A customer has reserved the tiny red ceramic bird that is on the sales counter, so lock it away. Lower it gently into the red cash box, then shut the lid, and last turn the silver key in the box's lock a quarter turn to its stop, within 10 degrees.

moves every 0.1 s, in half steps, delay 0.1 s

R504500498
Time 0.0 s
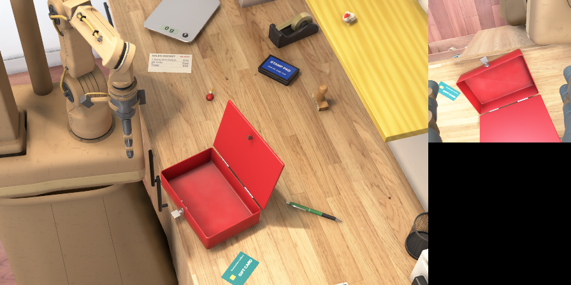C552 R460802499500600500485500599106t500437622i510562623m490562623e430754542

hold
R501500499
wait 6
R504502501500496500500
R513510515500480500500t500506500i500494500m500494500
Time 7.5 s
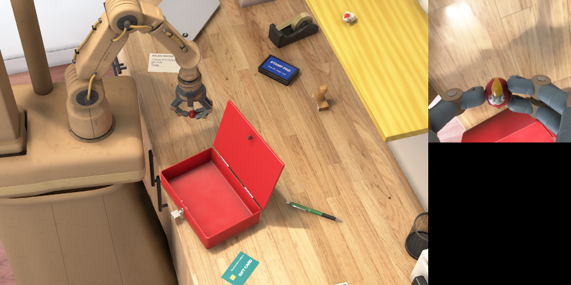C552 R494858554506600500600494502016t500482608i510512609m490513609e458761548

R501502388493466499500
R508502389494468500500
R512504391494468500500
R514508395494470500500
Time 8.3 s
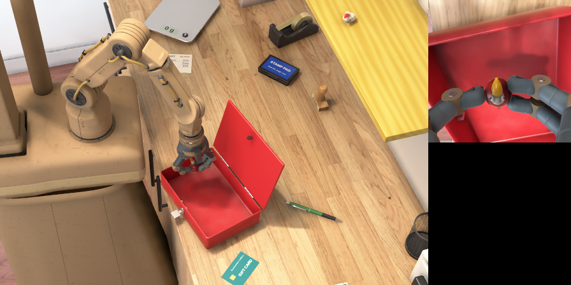C552 R496863516505600499592495540016t500482608i510512609m490513609e462764529

R501502499497500500500
hold
hold
hold
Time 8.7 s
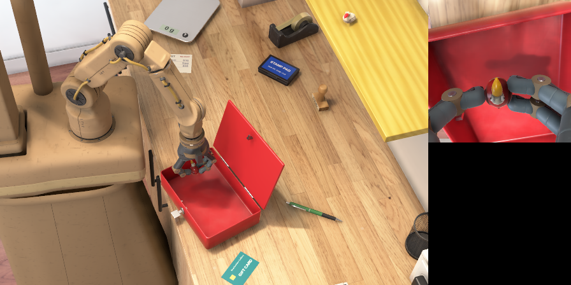C552 R497863516505600498592496540016t500482608i510512609m490513609e463765529

hold
hold
R503500497
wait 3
R503522500502500504500
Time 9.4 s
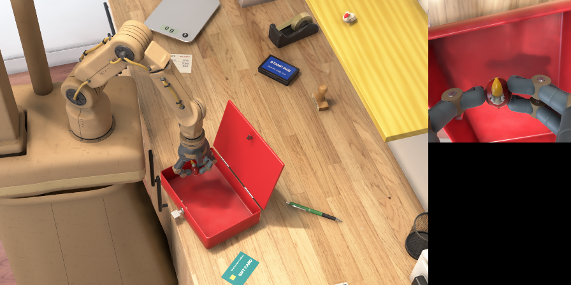C552 R497863516505600498592496540016t500482608i510512609m490513609e463765529

R501542501503500506500
R501550501503500506500
R501548501502500504500
R503536500500500503500
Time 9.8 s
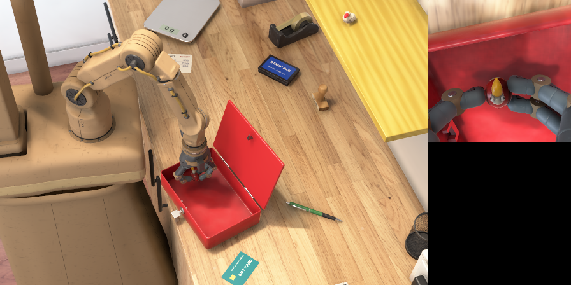C552 R497872516501600500592499540016t500482608i510512609m490513609e468770527

R501524499
R501516499501500501500
R501512499
R500508500
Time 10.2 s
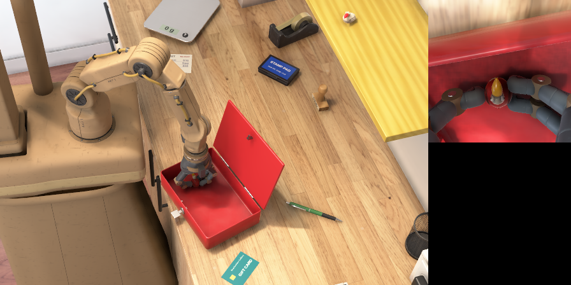C552 R497877516500600500592500540016t500482608i510512609m490513609e472774525

hold
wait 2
R501500499t500502499i500498499m500498499
R501502499t500499500i500499500m500499500
Ri500501500m500501500
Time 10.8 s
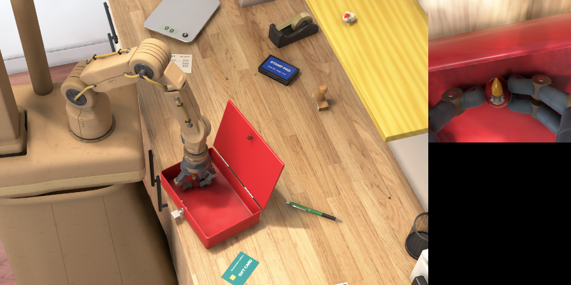C552 R497878516500600500592500540017t500482608i510512609m490513609e473775525

Rt500498500i500502500m500502500
Rt500498500i500503500m500503500
R501496499t500497500i500504500m500504500
R501488499t500493500i500510500m500510500
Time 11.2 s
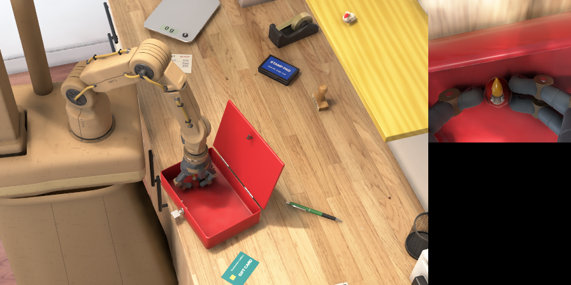C552 R497878516500600500592500540021t500479609i510515610m490515610e473775525

R500478500t500494500i500510500m500510500
R500458500498500496500t500497500
R501440499497500492500
R499430499495500487500
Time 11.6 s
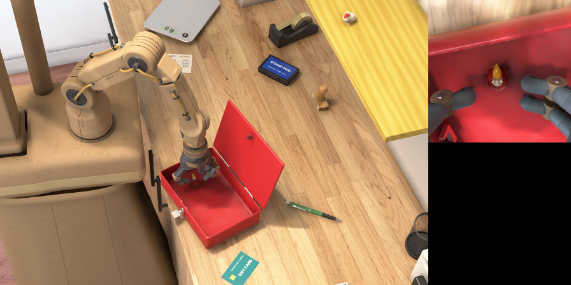C552 R497871516502600499592498540036t500474609i510524610m490524610e469771526

R499432499494500486500
R500446500494500489500
R500466500497500492500
R501484499
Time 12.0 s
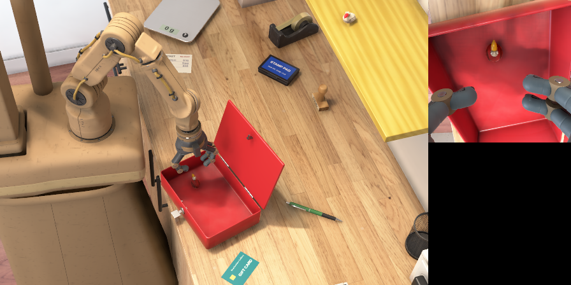C552 R497857516512599495591491540037t500474609i510525610m490525610e458762531

hold
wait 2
Rt500499501i500501501m500501501
Rt500491509i500509508m500509508
Rt500477515i500523514m500523514
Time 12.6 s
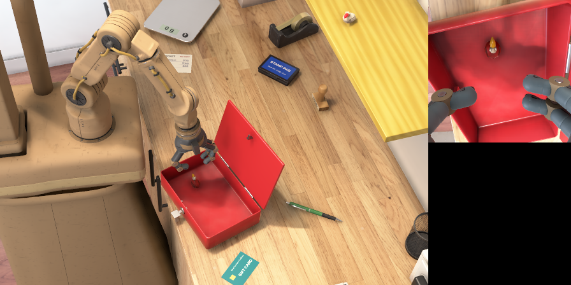C552 R497856516513599495591490540037t500474609i510525610m490525610e456760531

Rt500469513i500532512m500532512
Rt500472505i500528505m500528505
Rt500483499
Rt500492498
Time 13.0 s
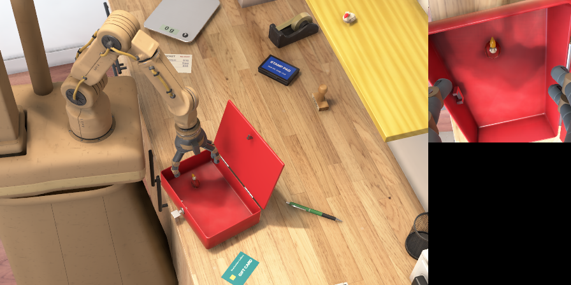C552 R497856516513599495591490540097t500444624i510556624m490556624e456760531

Rm500502500
Ri500501500
R510490493500498497500t500506500i500494500m500493500
R525474485t500512500i500488500m500487500
R539458476500496494500t500512500i500488500m500488500
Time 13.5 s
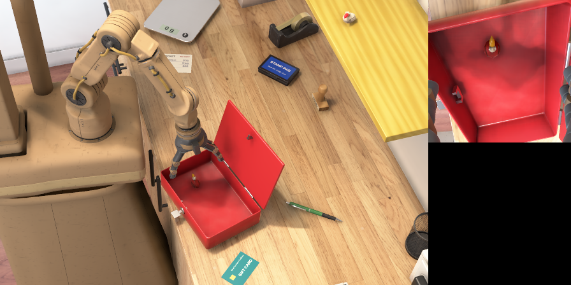C552 R497855516514599495591489541106t500438622i510561623m490561623e456760531

R549444469501494490500t500510500i500489500m500489500
R551434466502494489500t500508500i500488500m500488500
R551430466501494487500t500506500i500488500m500488500
R553428467501492484500t500505500i500488500m500488500
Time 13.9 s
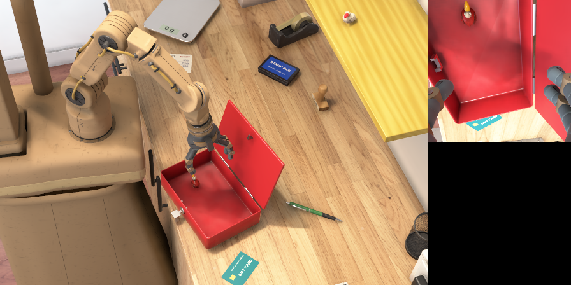C552 R507844510520598497588484544080t500452623i510546623m490546623e455760530

R556428470501492484500t500506500i500488500m500488500
R562434475502492483500t500507500i500488500m500488500
R569442482502490480500t500508500i500490500m500490500
R576460492501490482500t500509500i500495500m500495500
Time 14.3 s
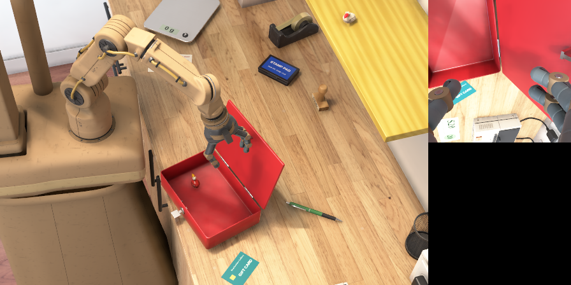C552 R519828504531595500583473548059t500458623i510532623m490532623e456761528

R581484502501490482500t500509500i500496500m500497500
R571504506501492484500t500509500
R554514507501494490500t500502499i500496499m500496499
R534514505500496494500t500512497i500489497m500489497
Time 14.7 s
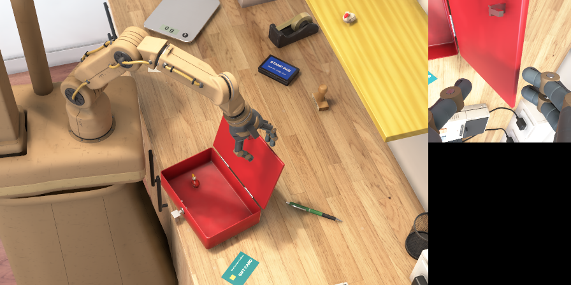C552 R536823504542591504576463554043t500469623i510526623m490526623e464767525

Rt500504500i500500501m500499500
R503504500t500510498i500495499m500495499
Rt500498501i500505501m500505501
Rm500504501
